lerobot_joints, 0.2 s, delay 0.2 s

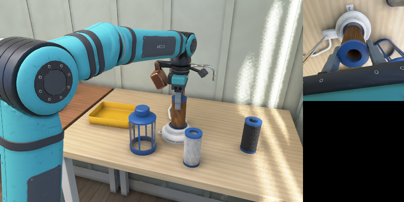R joints -10 6 93 0 80 -110, 712 110 151, 0 0 -100, -87 -49 0, 57. Camera 25 -399 562, 65 62 -43, 69 -73 -1
{"j1.pos": -9.5, "j2.pos": 6.3, "j3.pos": 93.5, "j4.pos": 0.1, "j5.pos": 80.3, "j6.pos": -109.8, "grip.pos": 52}

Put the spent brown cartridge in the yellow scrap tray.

{"j1.pos": -13.2, "j2.pos": 5.8, "j3.pos": 89.7, "j4.pos": 0.1, "j5.pos": 84.5, "j6.pos": -106.1, "grip.pos": 43}
